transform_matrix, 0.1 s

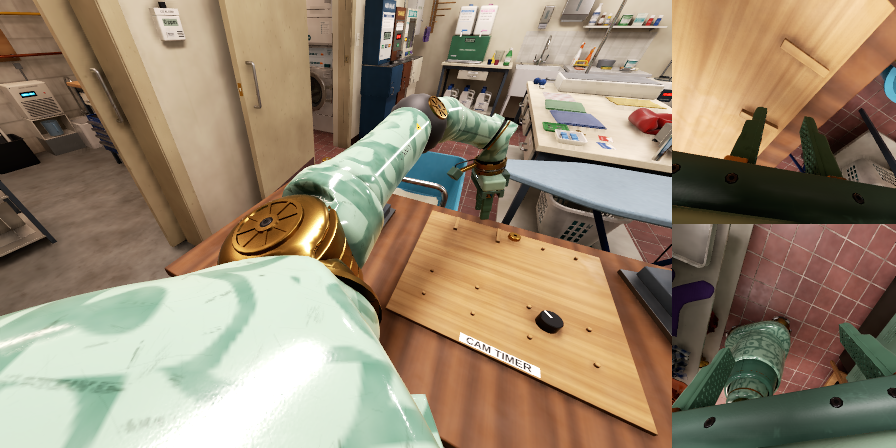R 444 -281 175, 0 0 -100, 0 -100 0, 110. L 563 602 74, 20 -6 -98, 29 96 0, 36. Base. Head 83 38. Camera 96 86 476, 9 78 -62, 99 -12 0
right matrix: 1.000 0.001 0.001 0.444 0.001 -1.000 -0.001 -0.281 0.001 0.001 -1.000 0.175; gripper: 0.110
left matrix: -0.937 0.286 0.202 0.563 0.279 0.958 -0.063 0.602 -0.212 -0.003 -0.977 0.074; gripper: 0.036
base: 0.000 0.000 0.000
head: 1.452 0.670

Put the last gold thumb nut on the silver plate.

right matrix: 1.000 0.001 0.000 0.444 0.001 -1.000 0.000 -0.281 0.000 0.000 -1.000 0.175
left matrix: -0.937 0.286 0.201 0.564 0.279 0.958 -0.063 0.602 -0.211 -0.002 -0.978 0.074
base: 0.019 -0.013 0.001
head: 1.451 0.670
